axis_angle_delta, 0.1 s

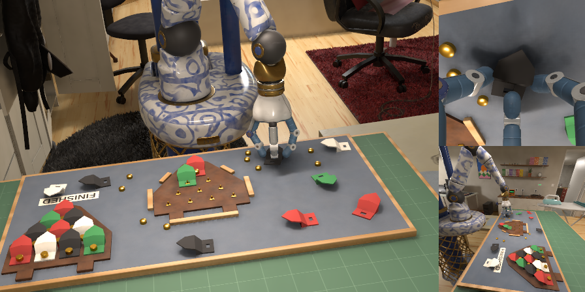R 409 174 35, 10 -1 -99, 64 76 6, 27, tips 0 -29 145, 18 20 144, -8 5 137. Base. Camera 1541 -43 707, -87 7 -49, 12 99 -8

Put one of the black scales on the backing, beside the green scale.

position: 0.0 0.0 0.5; gripper: 1.9; thumb: 0.0 0.8 -0.2; index: 0.1 -1.5 -0.1; middle: -0.8 0.4 0.6
base: 0.0 0.0 0.0
